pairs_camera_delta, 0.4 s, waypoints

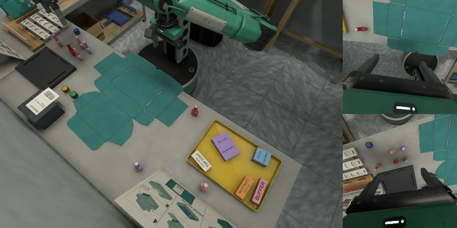R -489 -416 803, 1 45 89, 74 59 -31, 110. L -16 -239 720, 1 45 89, -74 -60 31, 110. Base. Camera 752, -1 -46 -89

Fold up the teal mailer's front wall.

R: position x=+3 y=+1 z=-1 rotation rx=+0.0 ry=-0.2 rz=+0.1 | L: position x=+2 y=+1 z=+0 rotation rx=+0.0 ry=-0.2 rz=+0.0 | base forward=-9 left=+73 turn_left=+0.0
